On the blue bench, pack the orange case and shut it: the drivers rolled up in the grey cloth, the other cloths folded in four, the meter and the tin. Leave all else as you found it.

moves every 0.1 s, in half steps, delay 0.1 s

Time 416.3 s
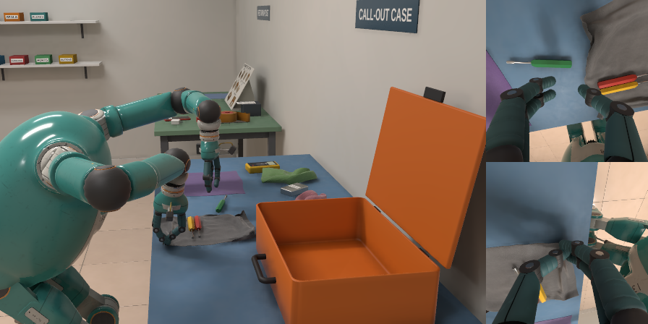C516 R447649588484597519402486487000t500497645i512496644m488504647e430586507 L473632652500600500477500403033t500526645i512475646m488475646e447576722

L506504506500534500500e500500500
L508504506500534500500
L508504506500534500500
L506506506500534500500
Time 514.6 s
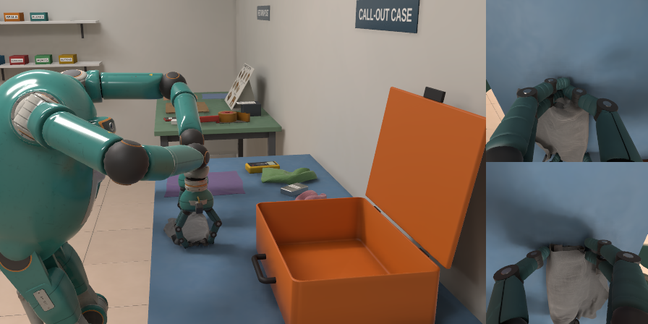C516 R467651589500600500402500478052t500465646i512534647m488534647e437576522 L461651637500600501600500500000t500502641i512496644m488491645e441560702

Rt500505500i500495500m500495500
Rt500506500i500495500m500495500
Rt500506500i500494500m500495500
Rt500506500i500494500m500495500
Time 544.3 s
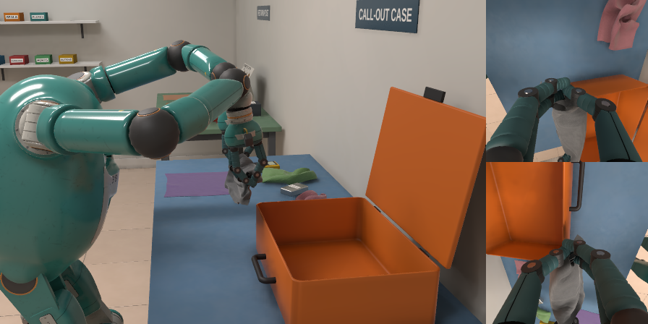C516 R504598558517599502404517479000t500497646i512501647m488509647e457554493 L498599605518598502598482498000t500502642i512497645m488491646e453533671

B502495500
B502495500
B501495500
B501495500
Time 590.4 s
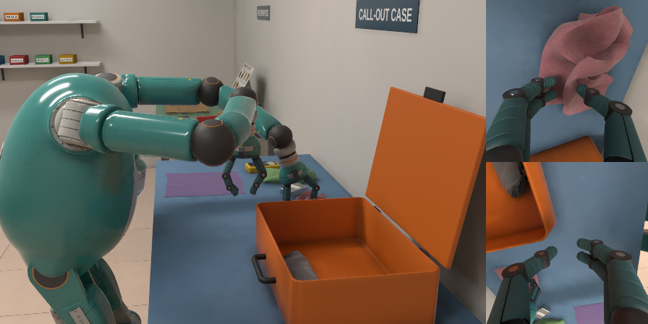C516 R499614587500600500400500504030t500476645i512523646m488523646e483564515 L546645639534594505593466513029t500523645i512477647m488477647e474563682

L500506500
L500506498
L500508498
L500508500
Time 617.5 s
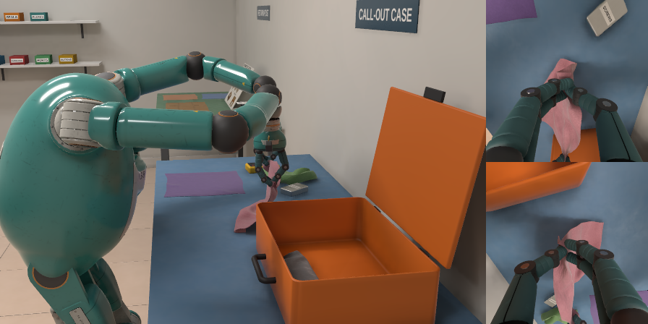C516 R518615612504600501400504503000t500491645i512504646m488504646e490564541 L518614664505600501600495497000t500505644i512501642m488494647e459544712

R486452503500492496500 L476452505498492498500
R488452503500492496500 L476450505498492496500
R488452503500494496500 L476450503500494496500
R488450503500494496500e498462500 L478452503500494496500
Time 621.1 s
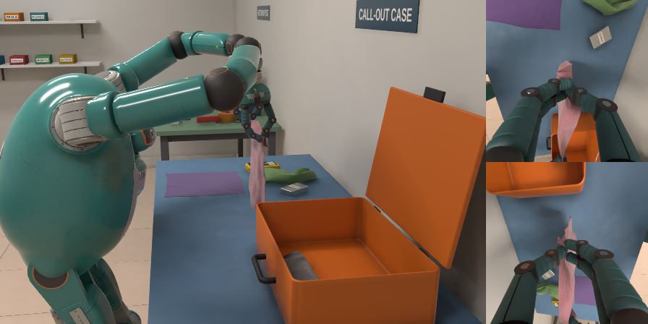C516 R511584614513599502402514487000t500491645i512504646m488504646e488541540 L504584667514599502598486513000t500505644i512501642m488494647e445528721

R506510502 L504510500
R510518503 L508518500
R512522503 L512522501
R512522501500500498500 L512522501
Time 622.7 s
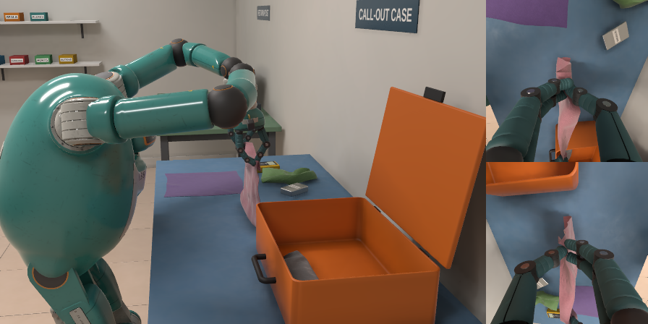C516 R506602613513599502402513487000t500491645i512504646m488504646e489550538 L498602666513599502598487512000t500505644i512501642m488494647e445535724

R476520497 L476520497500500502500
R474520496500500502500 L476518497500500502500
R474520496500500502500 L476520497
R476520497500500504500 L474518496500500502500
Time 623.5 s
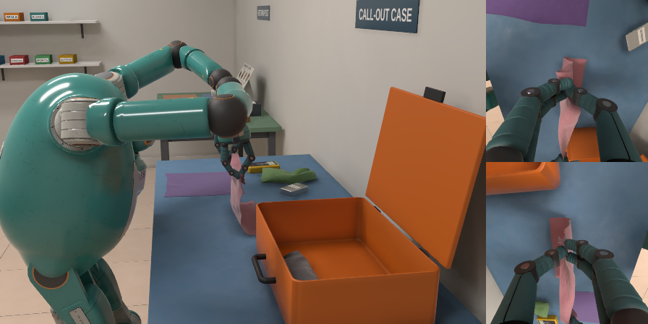C516 R495610612509600501401509487000t500491645i512504646m488504646e490555536 L487610664509600501599491513000t500505644i512501642m488494647e443536726

R474520498500500502500 L474520496500500504500
R476518497500500504500 L474518496
R476518497 L474518496500500502500
R474518496500500502500 L474518496500500502500
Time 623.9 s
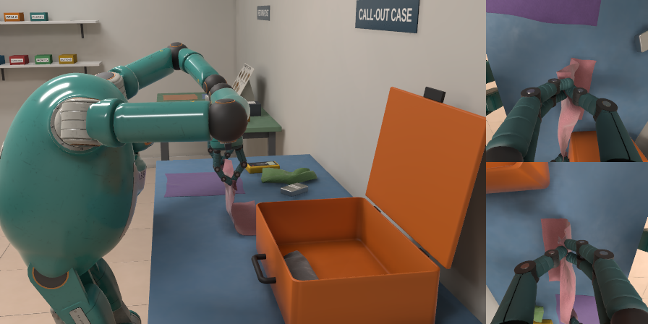C516 R489615611507600501401507487000t500491645i512504646m488504646e490557536 L482615664507600501599493513000t500505644i512501642m488494647e443538727

R472518496500500502500 L474518496
R474516496500500502500 L474516496500500502500
R474516496500500502500 L474516496500500504500
R474518496500500504500 L474516496
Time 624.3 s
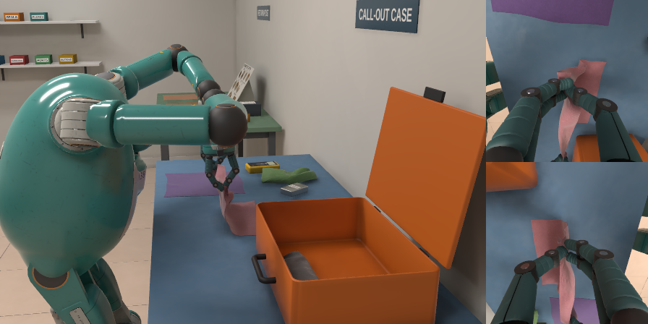C516 R483618610506600501401506487000t500491645i512504646m488504646e490560535 L476618663506600501599494513000t500505644i512501642m488494647e443539728

R474518496 L474518496498500502500
R474516496 L474518496498500502500
R474516496500500502500 L474516498500500502500
R474518496 L474516496500500502500e502500498
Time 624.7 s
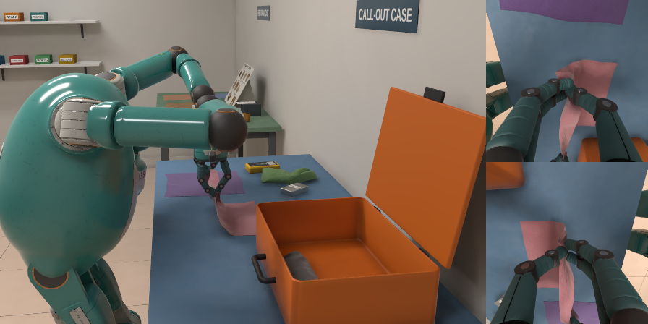C516 R477622609504600501401504487000t500491645i512504646m488504646e490563535 L470622662504600500599496513000t500505644i512501642m488494647e442541729

R474518496500500504500 L474518496500500504500
R472516496 L474516496
R474516496 L472516496500500502500
R474518496498498502500 L474518496500500502500
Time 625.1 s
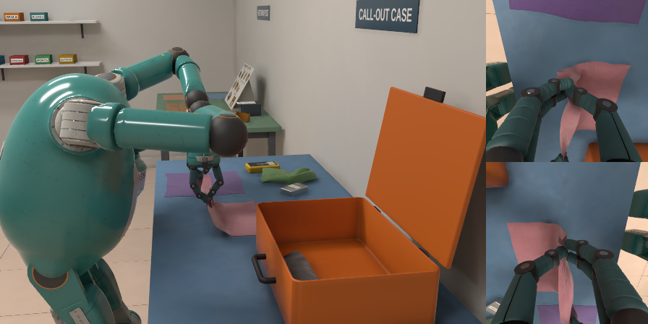C516 R471626609502600501401502487000t500491645i512504646m488504646e490566536 L464626661502600500599498513000t500505644i512501642m488494647e442542729

R474518496498500504500 L474518496
R476516497 L476516497500500502500
R484508499 L484508497
L496502500
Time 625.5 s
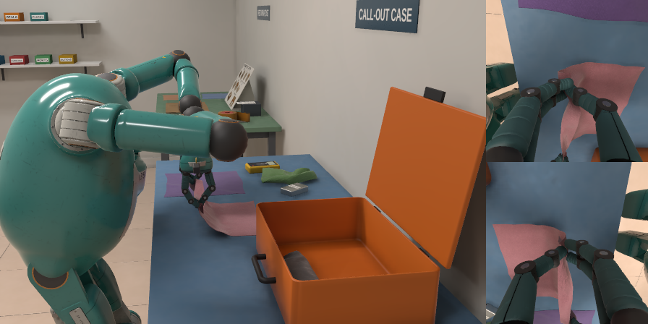C516 R466630608500600500401500487000t500491645i512504646m488504646e490569537 L458630660501600500599499513000t500505644i512501642m488494647e443545729

R500500500
hold
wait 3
L500502500
hold
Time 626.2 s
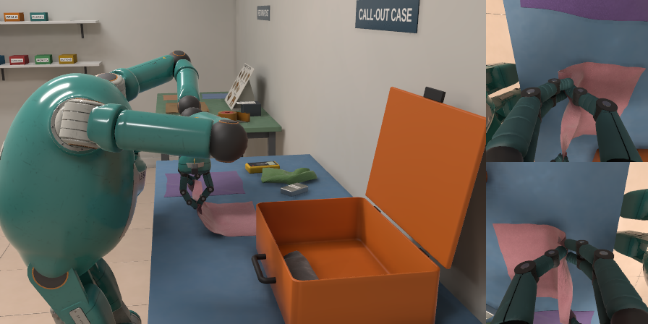C516 R465630608500600500401500487000t500491645i512504646m488504646e490569537 L458630660500600500599500513000t500505644i512501642m488494647e443545729

hold
hold
R510498501500500498500 L514498501500500498500
R522498499502500494500 L526498504500500496500
R526498500502500492500 L532498504500502494500
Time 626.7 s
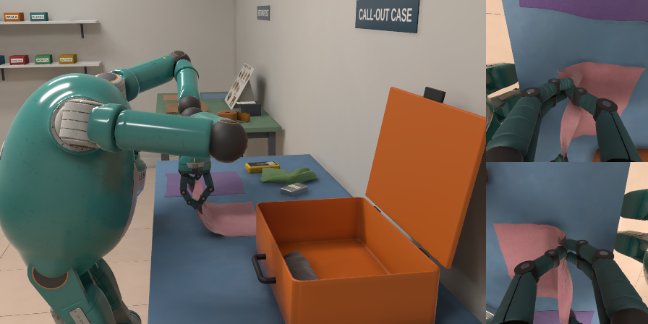C516 R466630608501600500401501487000t500491645i512504646m488504646e490569537 L459630661501600500599499513000t500505644i512501642m488494647e443545729

R526498500500500494500 L532496502500502492500
R526496500500502494500 L530496502502500492500
R524496499502502492500 L530496504502500492500
R524498497502500492500 L530498502500502494500
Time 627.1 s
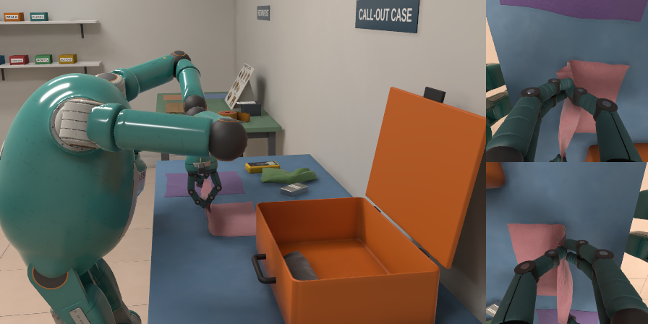C516 R472629608506600501401506488000t500491645i512504646m488504646e489567535 L466629661506600501599494512000t500505644i512501642m488494647e444545728

R524498499500500494500 L530498502500502494500e504494492
R526502502500500494500 L530502504500500492500
R528506502500500492500 L532506504500500492500
R528510500500502492500 L530510504502502494500
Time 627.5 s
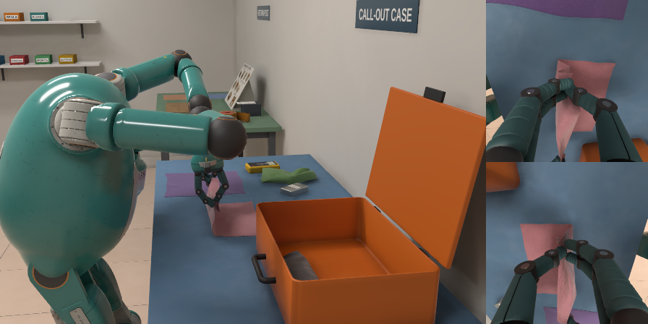C516 R477629608511599502401511488000t500491645i512504646m488504646e489566534 L473629662511599501599489511000t500505644i512501642m488494647e444544728

R530508500502502492500 L530508504502502492500
R528508500502502492500 L530508504500500492500
R528508500500500492500 L530508504500500492500
R528508502500500492500 L532506504500500492500
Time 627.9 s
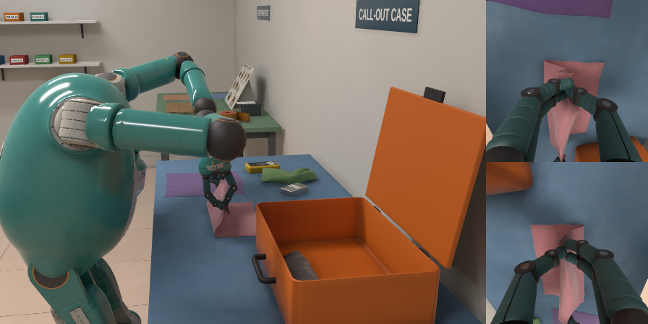C516 R484631608517599503402517490000t500491645i512503646m488504646e489567533 L480631663516599502598484510000t500505644i512501642m488494647e446546727

R528508502500502492500 L532508504500500492500
R530508500500502492500 L530508502502502492500
R528510500502500494500e500496496 L530510502502502492500
R526514500502500494500 L528514504500500492500
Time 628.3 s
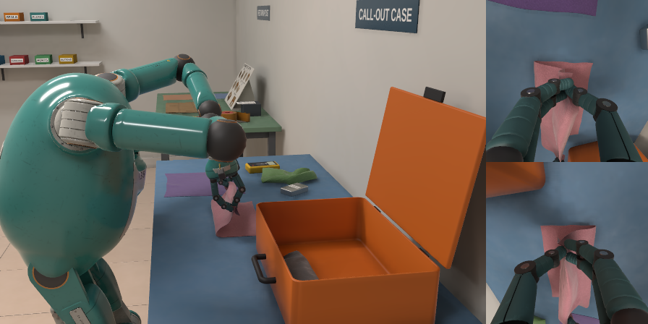C516 R490633608523597503403523490000t500491645i512503646m488504646e489568533 L487633663522597503597478510000t500505644i512501642m488494647e448548726

R524518499500502492500 L526518504500500492500e508506494
R524520501500502492500 L526520504500502494500
R524522501502500494500 L528520502500502494500m500518491
R524522499502500494500 L526522504502500492500
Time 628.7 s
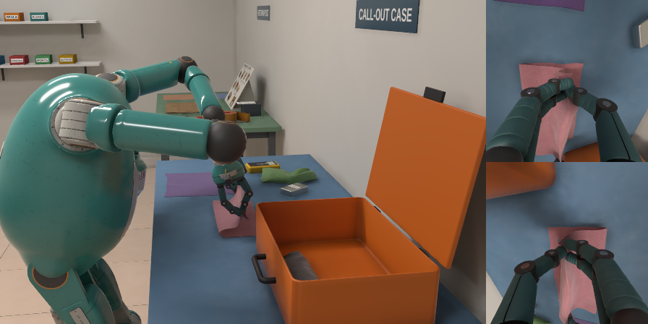C516 R496637608527596504404528491000t500491645i512503646m488504646e489569532 L493637664527596503596473509000t500505644i512501642m488494647e450550725

R524520499500502492500 L526522504502500492500
R524520499500502492500 L526520504500502494500
R520522499500500494500 L524520503500502494500
R510518499500500496500 L514518503
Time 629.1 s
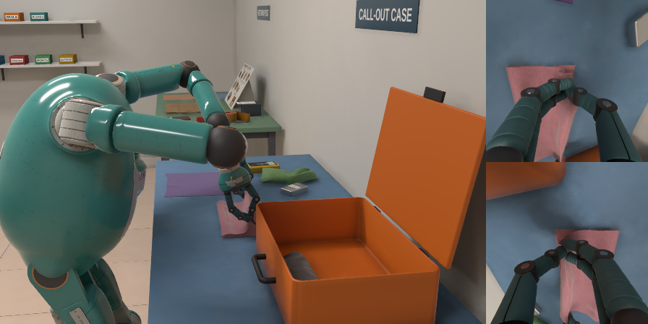C516 R502641609532595504406533492000t500491645i512503646m488504646e488572532 L499641664532595504594468507000t500505644i512501642m488494647e452554723

R502516500 L502516500
R498514500 L498514500
R496514498 L496514502
R496514498 L496514502
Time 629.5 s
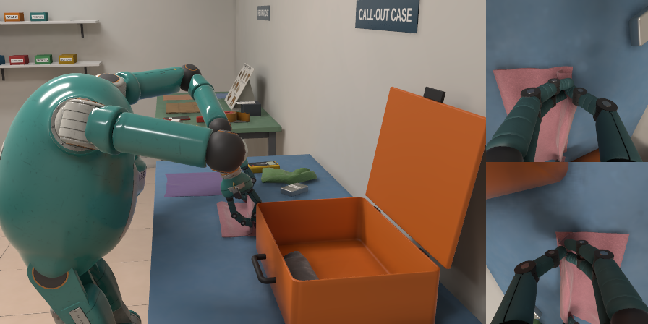C516 R503645609534594505406534492000t500491645i512503646m488504646e488574533 L501645664533594504594466507000t500505644i512501642m488494647e452556723

R496514500 L496514500
hold
R498502498
hold
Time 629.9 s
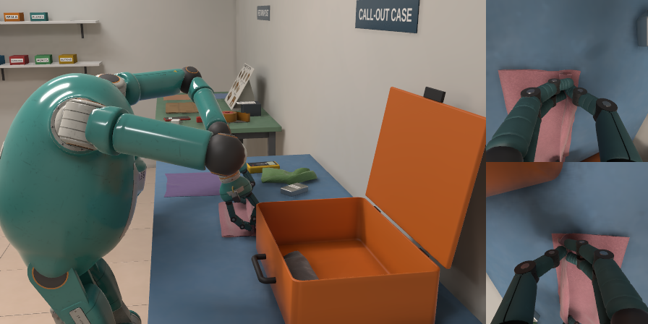C516 R502647609534594505406534492000t500491645i512503646m488504646e488576533 L500647664533594504594466507000t500505644i512501642m488494647e453558722

R500502498
hold
Ri500485492
R504500500t500514492i500491494m500491494 L504500502t500488493i500501499m500512494
R508498500t500500498i500505499m500504499 L506498502t500503499i500488503m500498498
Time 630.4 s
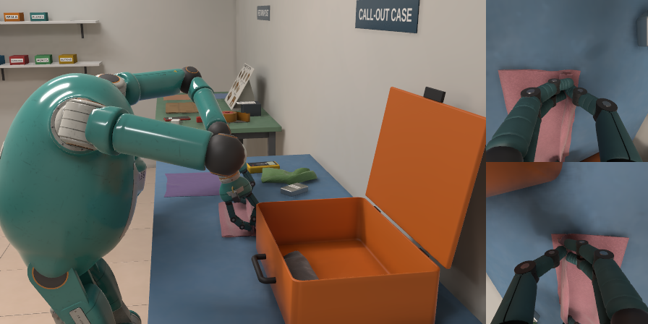C516 R502647609534594505406534492000t500491645i512503646m488504646e488576533 L500647664533594504594466507000t500505644i512501642m488494647e453558722

R510498501t500487500i500517500m500516500 L508498502t500516501i500479504m500486500
R510498501t500484501i500519501m500518501 L510498503t500520502i500479504m500483500
R508496502t500485502i500516501m500516501 L510498501t500517502i500484502
R508496502t500493501i500508501m500508501 L510496499t500508501
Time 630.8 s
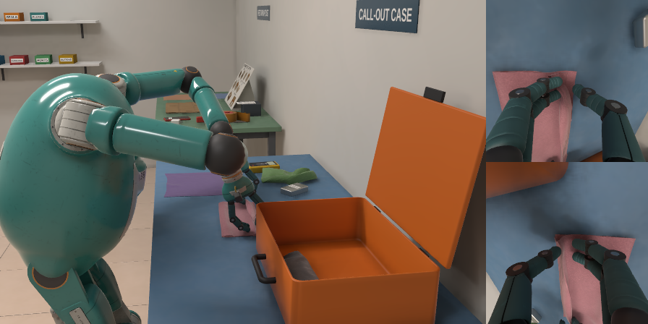C516 R504647609534594504406534492022t500480645i512519646m488518646e488575533 L502647665533594504594466507021t500520645i512483646m488481647e453558722

R508496502 L508496498t500502500m500498500
R508494502 L508494500
R506490500 L506490500
R504486500 L504484500e500484498
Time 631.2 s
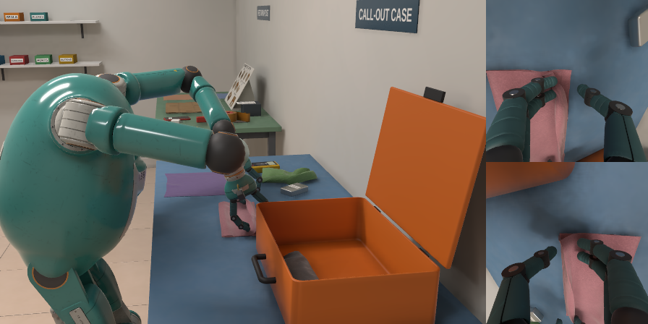C516 R506646609534594504406534492031t500476646i512523647m488523647e488575533 L504646665533594504594466507030t500524646i512477646m488477647e453557722

R502488500 L502488500
hold
hold
hold
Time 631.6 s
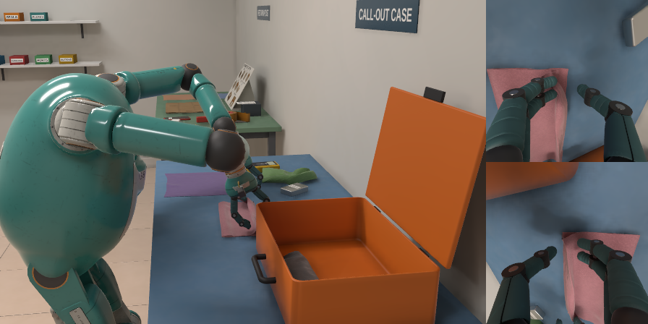C516 R506644609534594504406534492031t500476646i512523647m488523647e488573533 L504644665533594504594466507030t500524645i512477646m488477647e453555722

R496486500500500506500 L494486502500498504500
R492472502499500510500 L488474501497496510500
R490468501499498512500 L486468501497494512500
R488472499497498512500 L484470499497494512500
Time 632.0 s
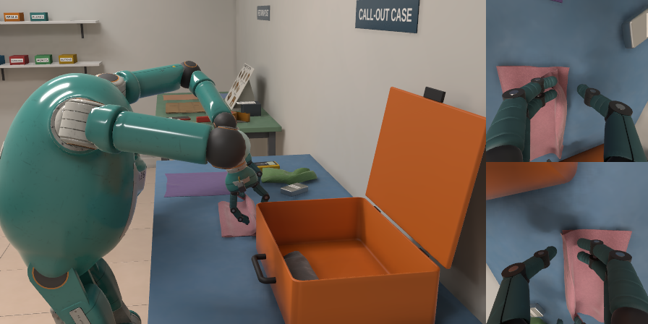C516 R505640609529595504405530492031t500476646i512523647m488523647e488571533 L502640665529596504595471509030t500524645i512477646m488477647e452553722

R490470499497500512500 L484470499497496512500
R490468499499500514500e502474502 L484470501497496512500
R486462501497498520500 L478462501497498518500
R482456503497496524500 L472456500497500524500
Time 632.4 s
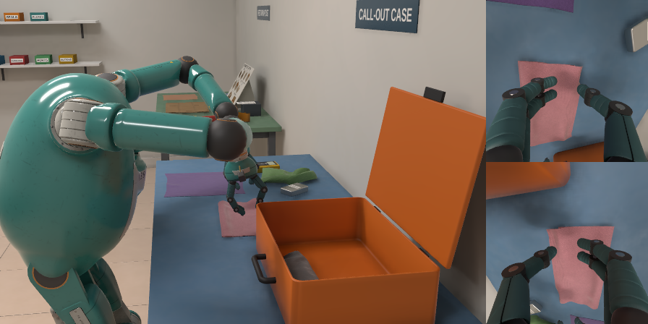C516 R502633609519598503402520491031t500476646i512523647m488523647e489567532 L498633665520598503597480513030t500524645i512477646m488477647e451549723

R480456505496496528500 L470456502496500528500
R480458503496496526500 L472458502496500526500
R488474503497496516500 L482474501499500516500
L494492500500500506500
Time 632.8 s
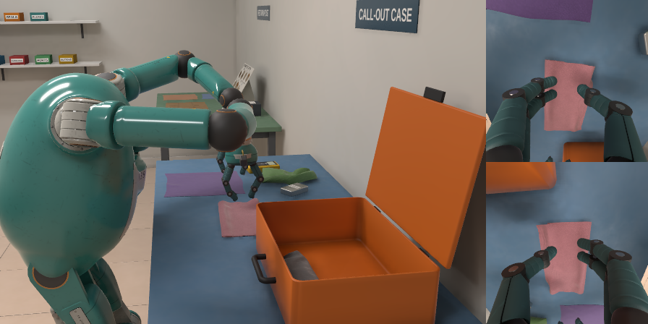C516 R498624610501600501401501487031t500476646i512523647m488523647e489562534 L492624665502600500599498513030t500524645i512477647m488477647e449544724

R500500500
hold
R500502500 L500504500
R500520500 L500522498
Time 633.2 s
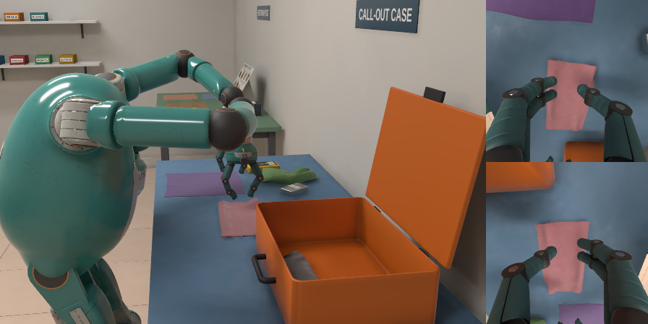C516 R498624610500600500401500487031t500476646i512523647m488523647e489562535 L491624665500600500599500513030t500524645i512477646m488477647e449544724

R500540500 L502540496e513514491
R500550500 L502548494
R500548502 L502548494500500500500
R500548502 L502550494
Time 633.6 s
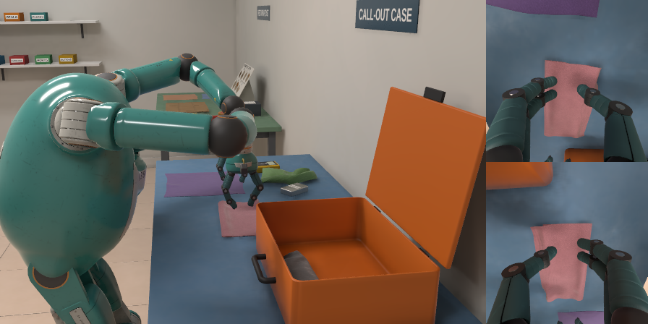C516 R498632610500600500401500487031t500476646i512523647m488523647e489566535 L492632664500600500599500513030t500524645i512477647m488477647e451547722

R500548500 L502548494
R500548500 L500548494
R500546500 L502546494
R500534500 L502532498
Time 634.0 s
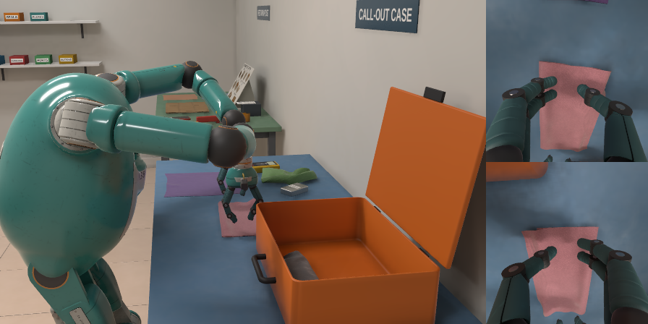C516 R498643610500600500401500487031t500476646i512523647m488523647e489572536 L492643663500600500599500514030t500524645i512477646m488477647e454553720

R500520500 L500518500
R500512500 L500512500
R498512500 L500512500
R500514500 L500512500
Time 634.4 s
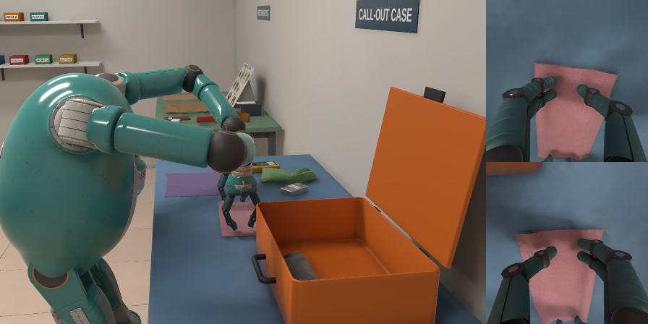C516 R497647610500600500401500487031t500476646i512523647m488523647e488575536 L492648663500600500599500513030t500524645i512477647m488477647e455556719

R500514500 L500510500
R500508500 L500506500
hold
hold
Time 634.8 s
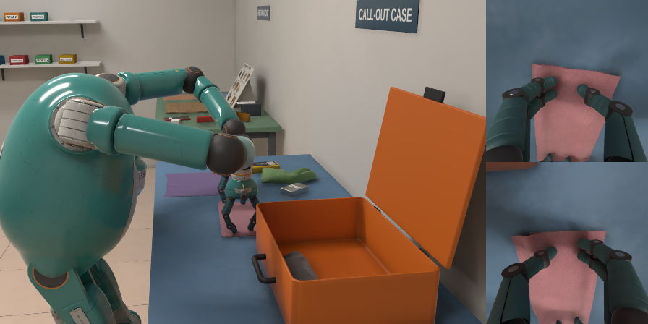C516 R497650610500600500401500487031t500476646i512523647m488523647e488576537 L492649663500600500599500513030t500524645i512477646m488477647e455558719

hold
hold
R500500500 L500502500
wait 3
R500502500
L500502500
hold
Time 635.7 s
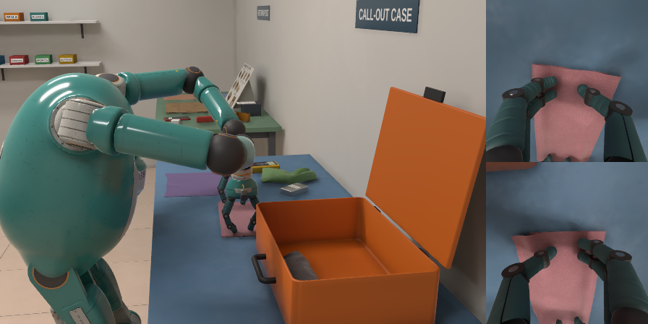C516 R497650610500600500401500487031t500476646i512523647m488523647e488576537 L492649663500600500599500513030t500524645i512477647m488477647e455558719

hold
hold
R498500500 L498500500
R494500500 L496500500
R492500498 L494500500
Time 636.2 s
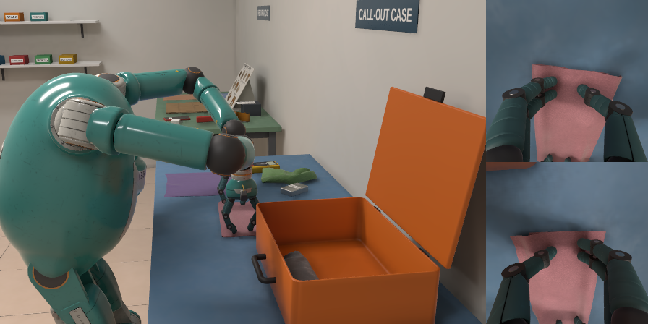C516 R497650610500600500401500487031t500476646i512523647m488523647e488576537 L492650663500600500599500513030t500524645i512477646m488477647e455558719

R490502497 L494502500
R490502499 L494502500
R490500499 L494502500
R490500499
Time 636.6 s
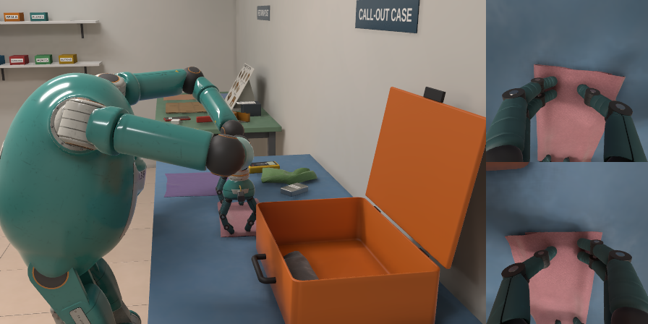C516 R495650610500600500401500487031t500476646i512523647m488523647e488577536 L491650663500600500599500514030t500524645i512477646m488477647e455558720

R492502500 L494502500
R492502498 L494502498
R490500497 L494500498
R490500499i500499500 L494500500i500499501
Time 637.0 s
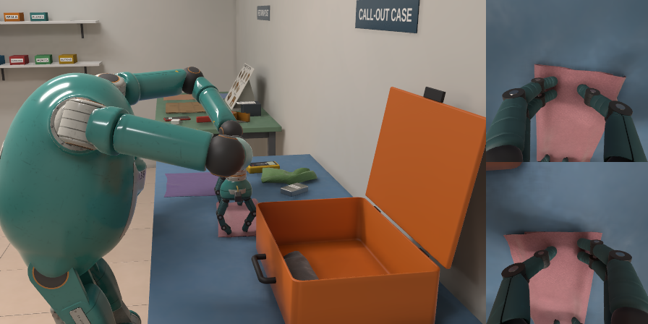C516 R493650609500600500401500487031t500476646i512523647m488523647e488577536 L490650663500600500599500513030t500524645i512478646m488477647e455558720

R490500499 L494502500
R492500500 L496502500
Li500498501
hold
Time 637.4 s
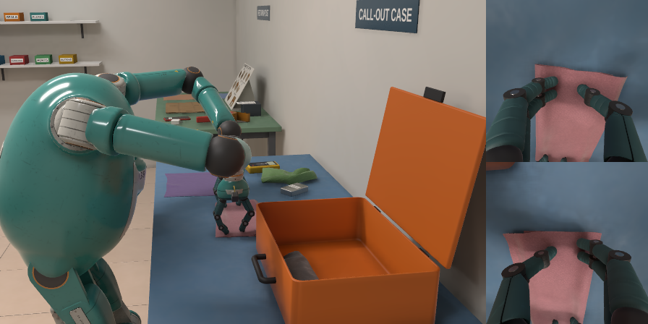C516 R491650609500600500401500487030t500476646i512523647m488523647e488577535 L489650663500600500599500513029t500524645i512478646m488477647e455558720

Li500497501
hold
R500496500 L498498500
R500490500 L498490500
R500484500 L500482500i500497501
R500480500 L500480500i500499500
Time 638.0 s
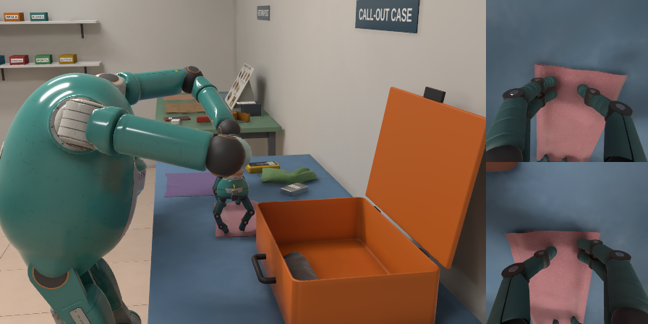C516 R491649609500600500401500487030t500476646i512522647m488523647e488577535 L488649662500600500599500513030t500524645i512476647m488477647e454558720

R500480500 L500482500i500501499
R500482500 L500482500
R502476500 L500476500
R504464500 L502464504
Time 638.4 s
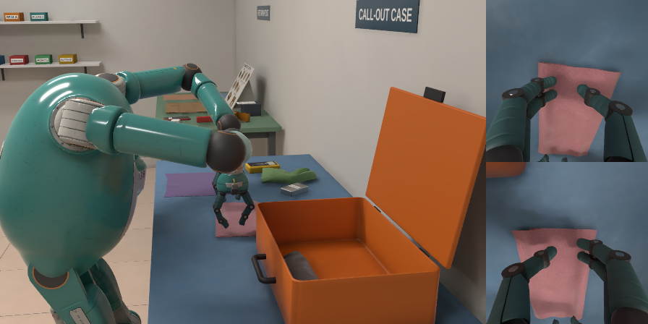C516 R491644609500600500401500487030t500476646i512522647m488523647e488574535 L488644663500600500599500513030t500524645i512477647m488477647e454555721

R506456500 L502456508
R508456500 L500456508
R508456500 L502456506
R508456500 L502454508
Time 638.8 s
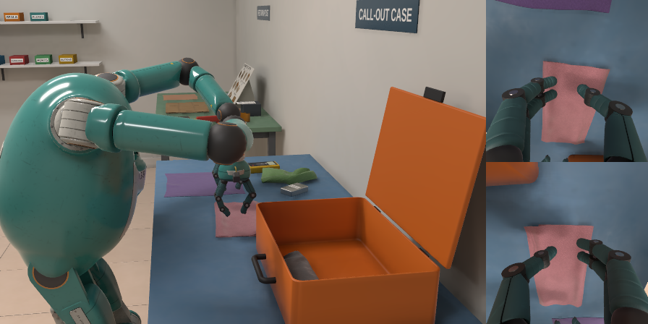C516 R493635609500600500401500487030t500476646i512522647m488523647e489570534 L488635664500600500599500513030t500524645i512477646m488477647e451551723

R506464498 L502464506
R502482500 L500482504
hold
hold
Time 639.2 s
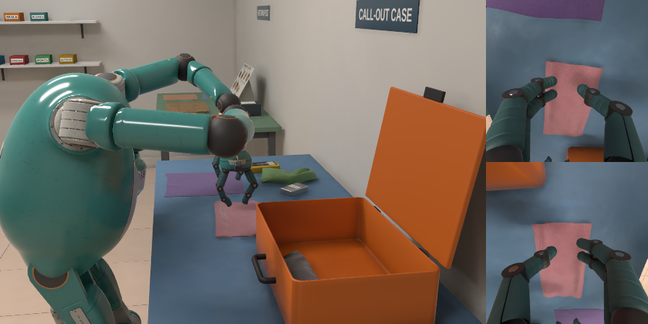C516 R494629609500600500401500487030t500476646i512522647m488523647e489566534 L488629665500600500599500513030t500524645i512477646m488477647e449547724

hold
R516514499500502502500t500501500i500499500m500499500 L518514499500502502500t500495500i500504500m500505500
R532528500t500506499i500495499m500495499 L534530498500504504500
R536536502500504504500t500504500i500496500m500496500 L538538498500504504500i500504500e525518477
R536534502t500505499i500496499m500495499 L538534500500504502500t500495498i500504499m500504499
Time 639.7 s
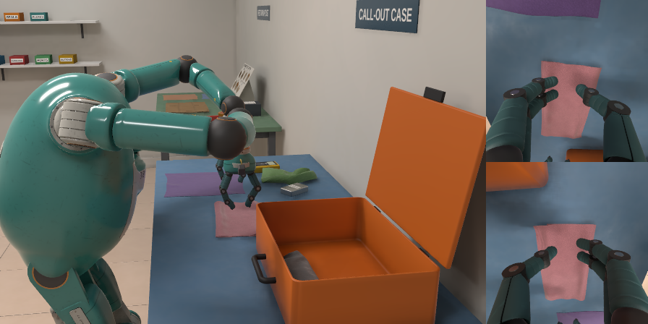C516 R497632609499600500401499488028t500477645i512521647m488522647e489567535 L492632665498600500599502512024t500521645i512479646m488480647e452549722

R536532500500504502500t500512496i500490497m500490497 L538532498498504502500t500499500i500502500m500501500
R534534502500504504500t500503499i500498499m500498499 L536534498498504504500
R536534502t500508497i500494498m500494498 L538534500500504504500
R534532500500502502500t500494503i500504502m500504502 L536532500m500499500
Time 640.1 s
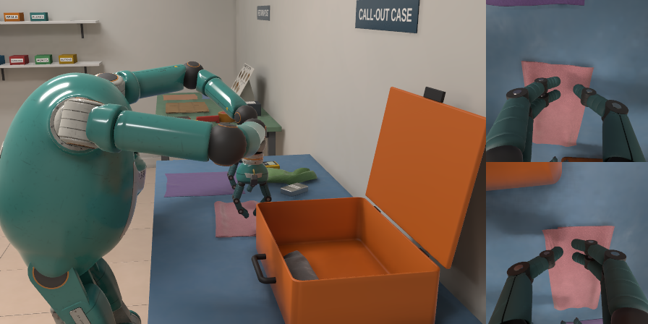C516 R505640609496600500400496491011t500487643i512514645m488514645e489571537 L500640665496600499600504509019t500518645i512482646m488483646e457554717

R520526499t500495502i500504502m500503502 L522528499500502500500
R506520500 L508520498
R500518502 L500516500
R500518502 L498516500
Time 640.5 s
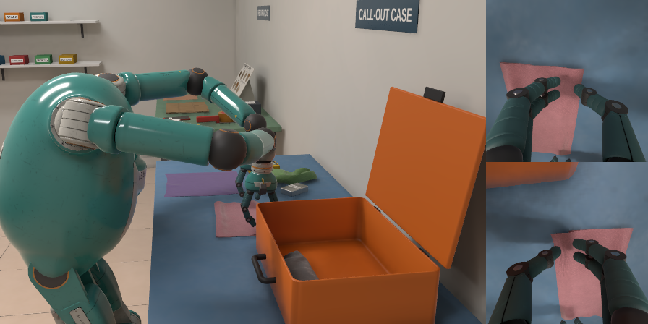C516 R509646609495600499400495492018t500482645i512517646m488517646e489575540 L506646664494600499600506507020t500519645i512482646m488482646e460559714

R500518500 L500518500
R500516498 L500516500
R500510500 L500510500
hold
